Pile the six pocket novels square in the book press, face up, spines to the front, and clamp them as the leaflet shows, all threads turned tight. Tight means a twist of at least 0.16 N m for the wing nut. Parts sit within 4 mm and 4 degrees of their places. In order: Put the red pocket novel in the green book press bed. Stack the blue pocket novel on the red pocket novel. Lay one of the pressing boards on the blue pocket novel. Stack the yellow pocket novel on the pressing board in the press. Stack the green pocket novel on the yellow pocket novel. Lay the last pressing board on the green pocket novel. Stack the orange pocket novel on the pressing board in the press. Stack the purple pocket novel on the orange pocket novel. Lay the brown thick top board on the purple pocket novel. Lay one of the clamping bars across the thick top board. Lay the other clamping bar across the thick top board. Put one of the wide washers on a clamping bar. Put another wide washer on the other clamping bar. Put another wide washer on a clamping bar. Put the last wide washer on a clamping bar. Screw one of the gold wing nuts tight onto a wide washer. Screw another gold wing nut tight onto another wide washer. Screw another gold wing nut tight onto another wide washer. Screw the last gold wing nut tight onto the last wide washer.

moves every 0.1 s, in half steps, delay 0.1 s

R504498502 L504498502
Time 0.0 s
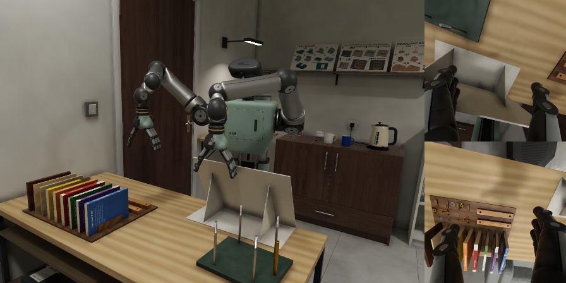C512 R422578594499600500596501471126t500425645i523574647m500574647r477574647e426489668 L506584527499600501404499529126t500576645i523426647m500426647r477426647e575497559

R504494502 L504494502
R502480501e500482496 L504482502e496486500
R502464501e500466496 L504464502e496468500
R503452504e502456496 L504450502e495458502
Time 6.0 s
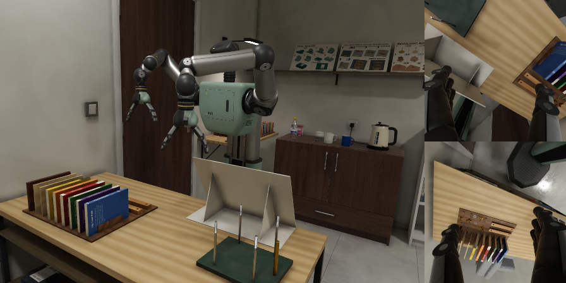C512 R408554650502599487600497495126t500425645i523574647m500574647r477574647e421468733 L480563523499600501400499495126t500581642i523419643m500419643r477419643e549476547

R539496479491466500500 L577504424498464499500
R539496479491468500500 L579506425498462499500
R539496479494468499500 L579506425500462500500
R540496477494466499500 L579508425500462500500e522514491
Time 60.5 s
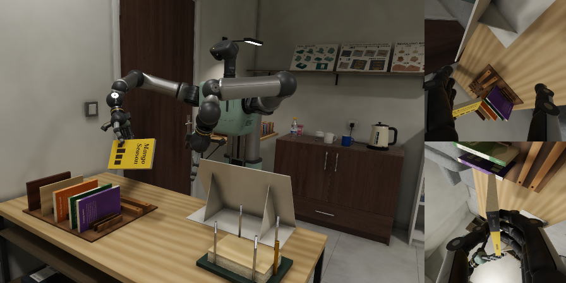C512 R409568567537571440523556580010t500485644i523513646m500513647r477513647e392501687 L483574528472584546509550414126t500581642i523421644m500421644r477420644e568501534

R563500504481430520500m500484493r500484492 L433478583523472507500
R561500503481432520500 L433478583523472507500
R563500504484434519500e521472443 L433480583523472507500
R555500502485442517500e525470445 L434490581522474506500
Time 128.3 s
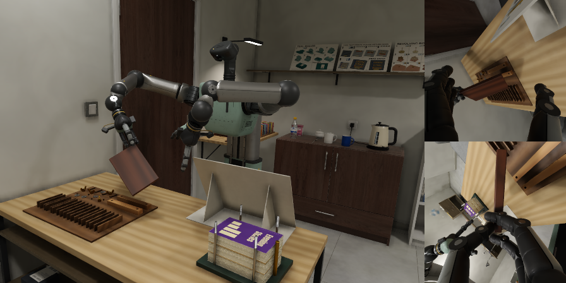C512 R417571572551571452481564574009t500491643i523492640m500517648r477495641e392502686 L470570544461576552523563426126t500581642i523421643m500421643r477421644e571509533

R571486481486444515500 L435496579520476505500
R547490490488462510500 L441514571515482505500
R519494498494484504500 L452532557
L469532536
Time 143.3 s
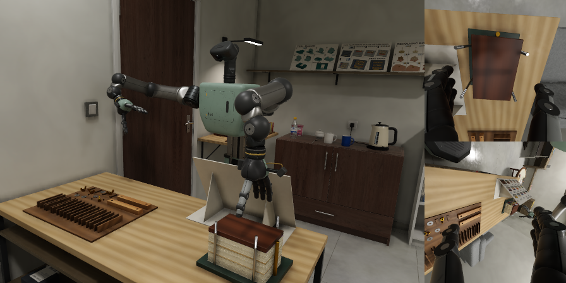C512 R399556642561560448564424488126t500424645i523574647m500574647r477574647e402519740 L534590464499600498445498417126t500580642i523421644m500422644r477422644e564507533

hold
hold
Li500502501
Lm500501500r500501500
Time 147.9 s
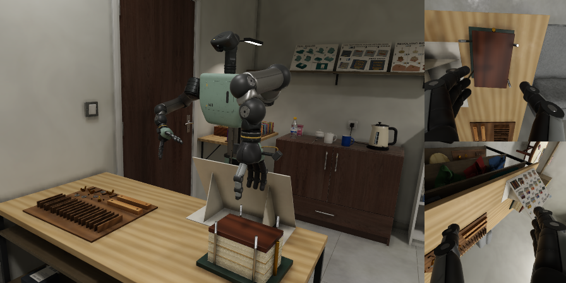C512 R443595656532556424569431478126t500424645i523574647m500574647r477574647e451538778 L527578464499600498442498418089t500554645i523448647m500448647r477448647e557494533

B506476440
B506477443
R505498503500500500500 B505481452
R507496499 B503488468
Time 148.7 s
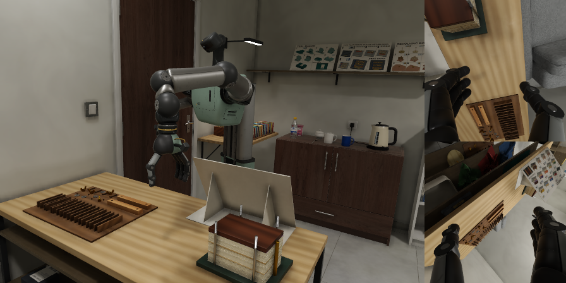C512 R429595684514556418562431464126t500424645i523574647m500574647r477574647e466538800 L468577478499600498425498434089t500554645i523448647m500448647r477448647e514494537

hold
hold
hold
hold
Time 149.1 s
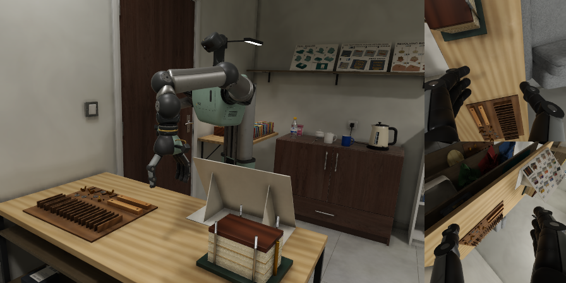C512 R429595684514556418562431463126t500424645i523574647m500574647r477574647e466538799 L468577478499600498425498434089t500554645i523448647m500448647r477448647e514494537

hold
hold
L486508524500498500500t500498500i500502500m500501500r500501500
L468518547500494500500t500495500i500505500m500505500r500504500
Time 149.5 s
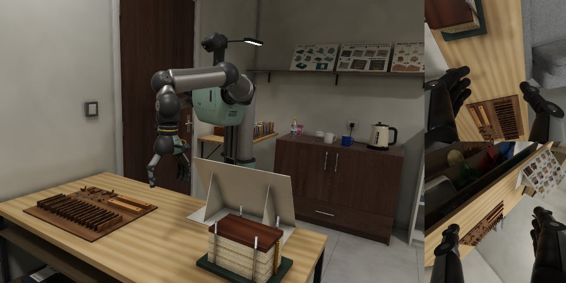C512 R429595684514556418562431463126t500424645i523574647m500574647r477574647e466538799 L468577478499600498425498434089t500554645i523448647m500448647r477448647e514494537

L455524565500492500500
L446530574501492498500i500505500m500505500r500505500
L444534579503492499500i500505500m500505500r500505500
L444534579502492501500t500497500i500505500m500505500r500505500
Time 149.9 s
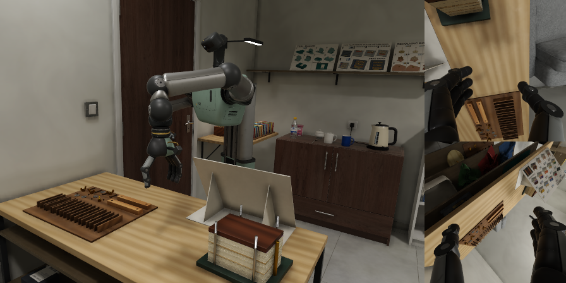C512 R430595684514556418562431463126t500424645i523574647m500574647r477574647e466538799 L459582491500600499429499430081t500550645i523452647m500452647r477451647e516495537

L444534577502492501500t500493500i500505500m500505500r500505500
L445534576500490500500t500490500i500505500m500505500r500505500
L445538576500490500500t500490500i500505500m500505500r500505500
L445538576502492501500t500492500i500505500m500505500r500505500
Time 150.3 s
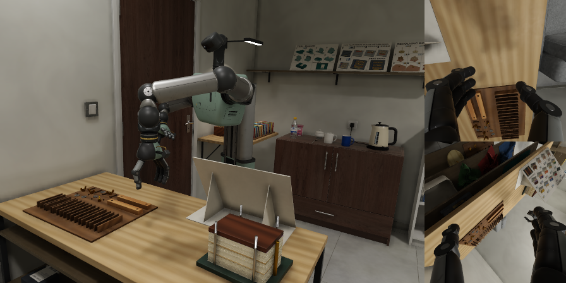C512 R429595684514556418562431463126t500424645i523574647m500574647r477574647e466538799 L446590508500600499434500425071t500545645i523458647m500457647r477457647e511499537

L445538576502492501500t500496500i500505500m500505500r500505500e455518514
L445538576500492500500t500495500i500505500m500505500r500505500e454514517
L445540576499492502500t500495500i500505500m500505500r500505500
L448542575499492502500i500505500m500505500r500505500
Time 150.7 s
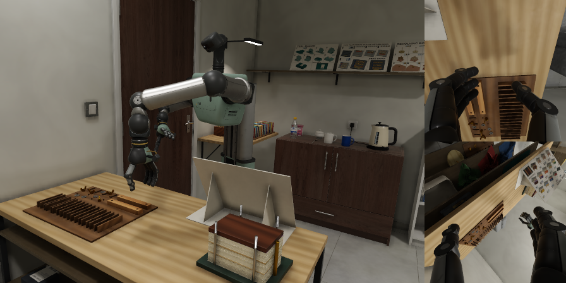C512 R429595684514556418562431463126t500424645i523574647m500574647r477574647e466538799 L434599524500600500439500421058t500538645i523463647m500463647r477462647e502503540

L446540574500492500500t500495500i500505500m500505500r500505500
L448542575500492500500t500495500i500505500m500505500r500505500
L446542574499490502500t500499500i500501500m500501500r500501500
L449544573499492502500t500492498i500504499m500504499r500504499
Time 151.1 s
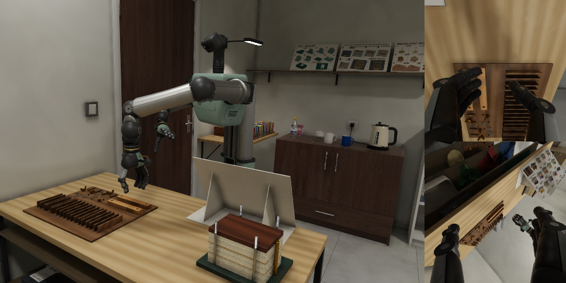C512 R429595684514556418562431463126t500424645i523574647m500574647r477574647e466538799 L422609541500600500444500417048t500533645i523468647m500468647r477468647e490509546

L447546572502492501500t500498500i500501500m500502500r500502500
L452546566502492501500t500494499i500502500m500503500r500503500
L468552547499494502500t500489497i500506499m500506499r500506499
L488552521t500501500i500501500m500501500r500501500
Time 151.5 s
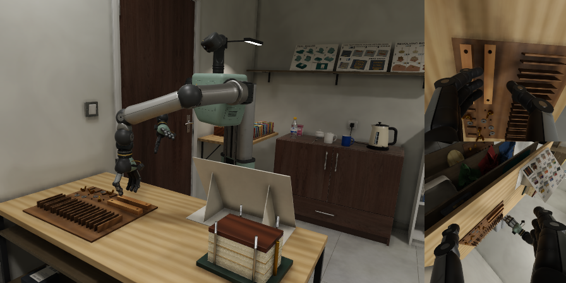C512 R429595684514556418562431463126t500424645i523574647m500574647r477574647e466538799 L411619557500600501450501414041t500529645i523470646m500471647r477470647e478517556

L499534506
L503510499
hold
Lm500499500
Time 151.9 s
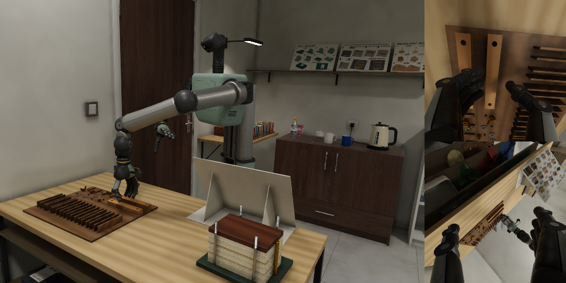C512 R429595684514556418562431463126t500424645i523574647m500574647r477574647e466538799 L409627559500600500451500413038t500528645i523472646m500472646r477472646e476522559

L502498501
hold
L503500499
L504500497
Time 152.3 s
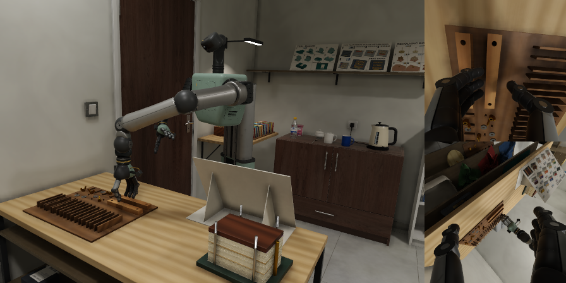C512 R429595684514556418562431463126t500424645i523574647m500574647r477574647e466538799 L408627560500600500450500413040t500530645i523472646m500472646r477472647e476522559

hold
L503498499
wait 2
L507524508
L511548514501502498500t500499500i500501500m500501500r500501500
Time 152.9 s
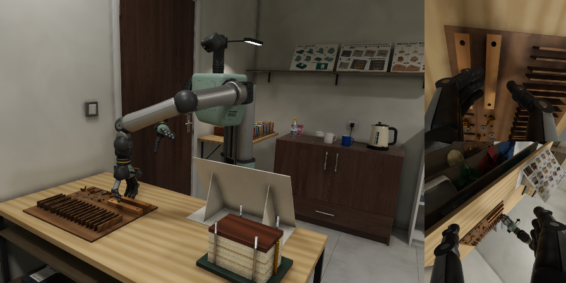C512 R429595684514556418562431464126t500424645i523574647m500574647r477574647e466538799 L409627559500600500450500413041t500530645i523472646m500472646r477472647e476523559

L510552512t500497500r500502500
L505538503t500499500r500501500
L504522500t500496499i500502500m500502500r500502500
Lt500501500i500501500m500501500r500500501
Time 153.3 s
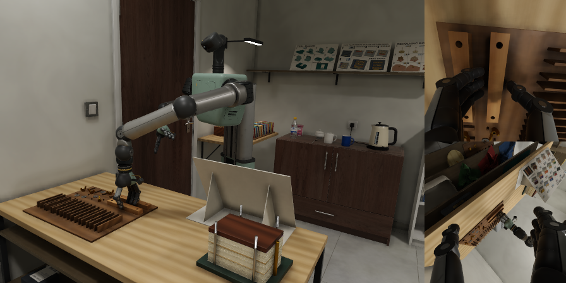C512 R429595684514556418562431463126t500424645i523574647m500574647r477574647e466538799 L410637561501600500450501414038t500528645i523472646m500472646r477473646e474529561

Lt500501500r500500501
Lt500499500i500501500m500501500r500501500
Lt500495500i500504500m500505500r500505499
Lt500492500i500508500m500508500r500507499
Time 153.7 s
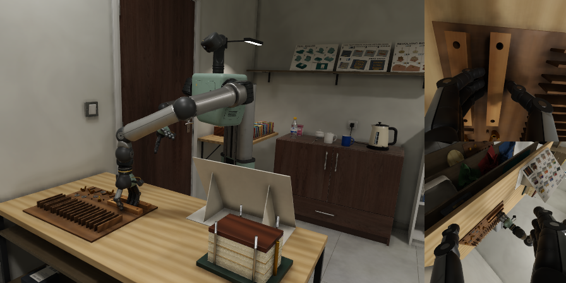C512 R429595684514556418562431464126t500424645i523574647m500574647r477574647e466538799 L410638561501600500450501414037t500528645i523474646m500474646r477473647e474529562

Lt500490500i500510500m500510500
Lt500496500i500504500m500505500r500505500
Lt500501500i500499500m500499500r500504500
Lm500499500r500501500
Lt500489496i500506498m500507498r500504498
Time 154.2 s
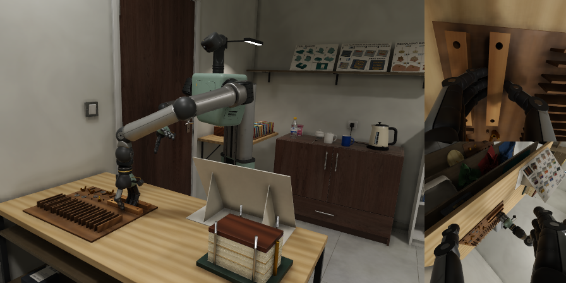C512 R429595684514556418562431463126t500424645i523574647m500574647r477574647e466538799 L410637561501600500450501414027t500523645i523479647m500479647r477480647e474529561

Lt500477491i500512496m500513496r500509496
Lt500470486i500516495m500517494r500514495
L502496501t500472487
L502480501i500516495
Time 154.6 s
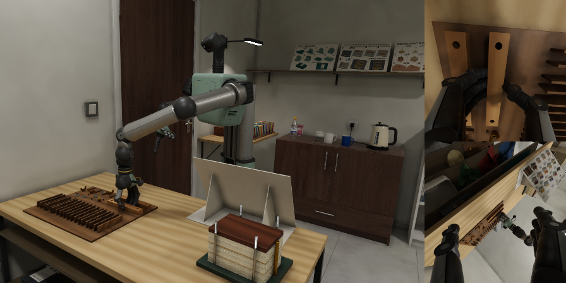C512 R429595684514556418562431463126t500424645i523574647m500574647r477574647e466538799 L410638561501600500450501414022t500520644i523480646m500480647r477480646e474529562

L502464501t500474488
L503452499
L502452501e502466492
L503470499
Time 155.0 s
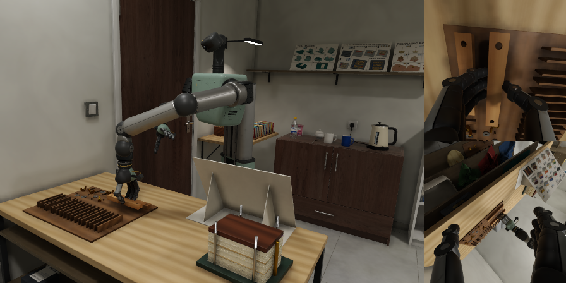C512 R429595684514556418562431464126t500424645i523574647m500574647r477574647e466538799 L410630561500600500450500414022t500520644i523481646m500480647r477480646e475525559

L503488499
hold
hold
L526488484500490500500
L552476466499480502500
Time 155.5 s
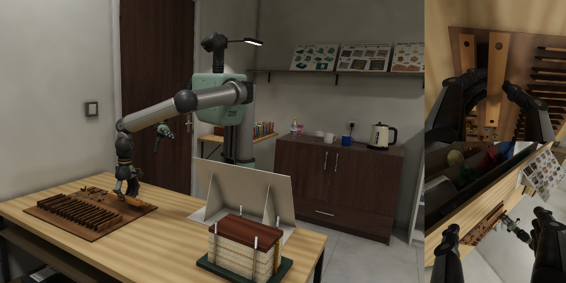C512 R429595684514556418562431463126t500424645i523574647m500574647r477574647e466538799 L410628561501600500450501414022t500520644i523481646m500480647r477480646e476522559

L574468449499472502500
L586466442500468500500
L587464440502466501500
L587464440500464500500
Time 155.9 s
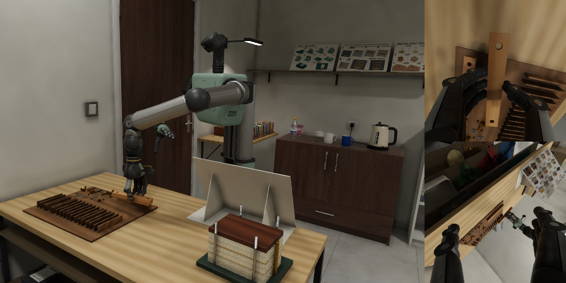C512 R429595684514556418562431464126t500424645i523574647m500574647r477574647e466538799 L424622551500600500467500405022t500520644i523481646m500480647r477480646e490519546

L587466440501464498500
Re497500501 L588466438501464498500e586478466
L588466438500466500500e585476472
L590466439500466500500e584470479
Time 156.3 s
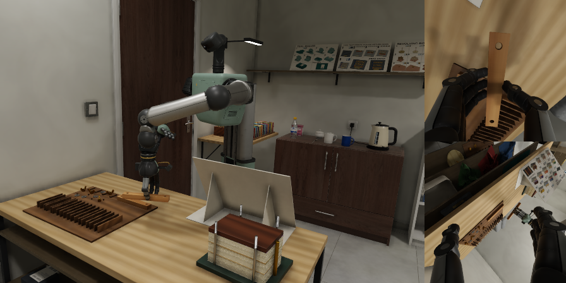C512 R429595684514556418562431463126t500424645i523574647m500574647r477574647e466538799 L442614537500600500494500400022t500520644i523481646m500480647r477480646e510515537

L590468439500464500500e581470484
L588468438500464500500
L588468438500464500500
L589470441501466498500
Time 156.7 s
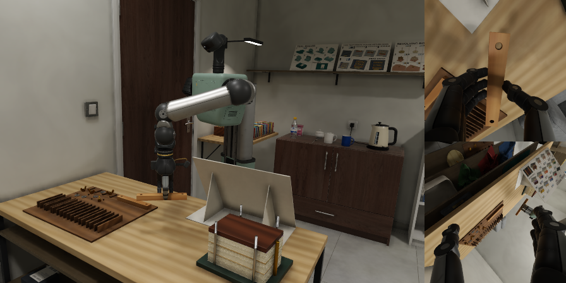C512 R429595684514556418562431464126t500424645i523574647m500574647r477574647e466538799 L461607523500600500521500402022t500520644i523481646m500480647r477480646e529509532

L590470439501464498500e571486501
L588472438498464499500e564480505
L587472440498464499500e559490507
L587472440500464500500e558498508
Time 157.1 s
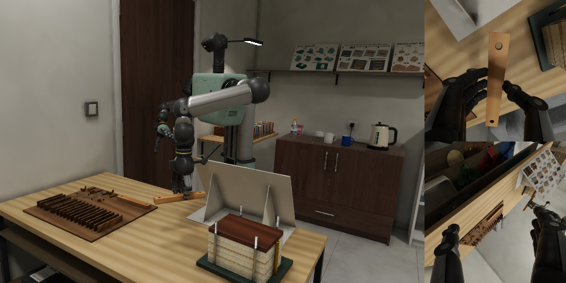C512 R429595683514556418562431463126t500424645i523574647m500574647r477574647e466538799 L480601509500600500546500411022t500520644i523481646m500480647r477480646e545506532

L590472439500464500500
L590474439498464499500
L590476439499464497500
L585478439499466497500
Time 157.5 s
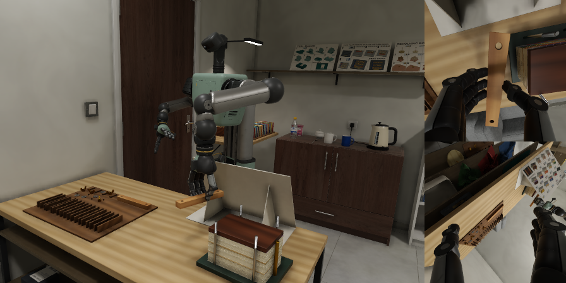C512 R429595684514556418562431463126t500424645i523574647m500574647r477574647e466538799 L499596495500600500568500427022t500520644i523481646m500480647r477480646e558507534

L568492453498474499500
L548506470498482499500
L525506485498490499500
hold
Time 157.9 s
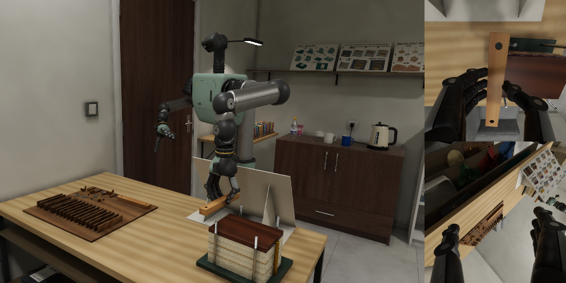C512 R430595683514556418562431463126t500424645i523574647m500574647r477574647e466538799 L514595484500600500582500443022t500520644i523481646m500480647r477480646e562508535

hold
hold
L501498503
L501498503
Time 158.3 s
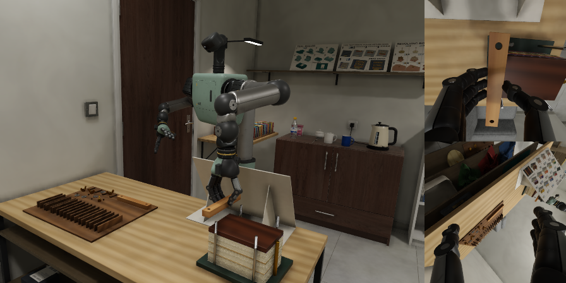C512 R429595683514556418562431463126t500424645i523574647m500574647r477574647e466538799 L514595484500600500583500444022t500520644i523481646m500480647r477480646e563508535

L500498504
hold
hold
hold
L512500497502500501500
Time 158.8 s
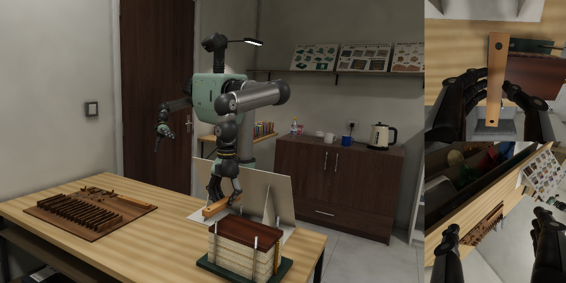C512 R429595683514556418562431463126t500424645i523574647m500574647r477574647e466538799 L514595484500600500583499444022t500520644i523481646m500480647r477480646e563508536

L523504489
L528508487
L526506488502500501500t500475489i500517494m500517494
L516502494
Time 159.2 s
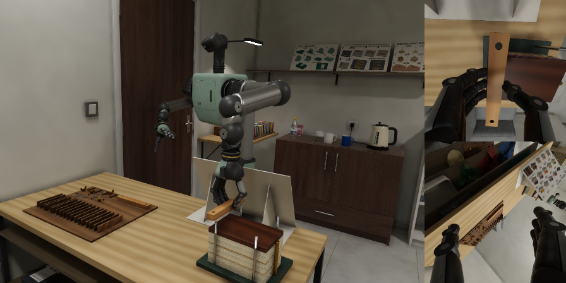C512 R429595683514556418562431463126t500424645i523574647m500574647r477574647e466538799 L519597481500600501583500444022t500520644i523481646m500480647r477480646e563509536

L506500501
L501502503
L501506503
L501510503
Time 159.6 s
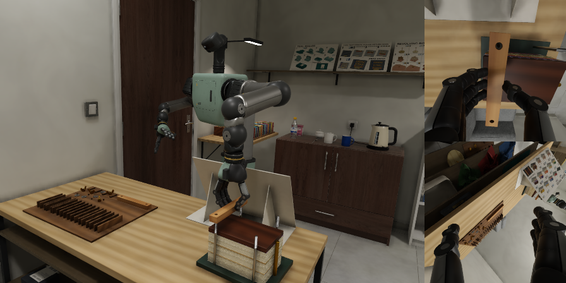C512 R429595683514556418562431463126t500424645i523574647m500574647r477574647e466538799 L520598480500600502583501444022t500520644i523481646m500481647r477481646e563509536

L501510503
hold
hold
hold
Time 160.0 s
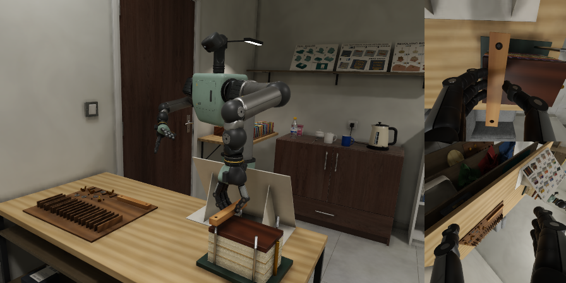C512 R429595683514556418562431463126t500424645i523574647m500574647r477574647e466538799 L520600481500600502583501444022t500520644i523481646m500481647r477481646e563510536

L501498503
L501500503
L501510503
L501520503
L502526501
L502524501498498499500
